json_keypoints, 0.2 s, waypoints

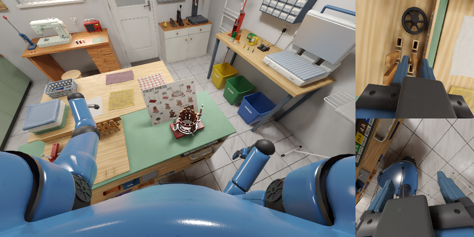R 300 -400 950, 0 0 -100, -34 -94 0, 94. L 537 657 996, -13 32 -94, 92 38 0, 29. Base. Camera 101 1 1704, 56 1 -83, 1 -100 0
{"right": {"points": [300.2, -399.8, 1070.0, 319.4, -346.0, 950.0, 280.4, -453.1, 950.0]}, "left": {"points": [553.6, 618.3, 1108.4, 559.9, 665.9, 995.8, 515.0, 647.3, 995.9]}, "base": [0.0, 0.0, 0.000]}

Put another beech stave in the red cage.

{"right": {"points": [300.3, -399.9, 1069.9, 319.5, -346.1, 950.0, 280.5, -453.2, 949.9]}, "left": {"points": [554.1, 618.6, 1108.4, 547.1, 660.6, 995.8, 528.6, 653.0, 995.8]}, "base": [-0.2, 0.1, 0.000]}
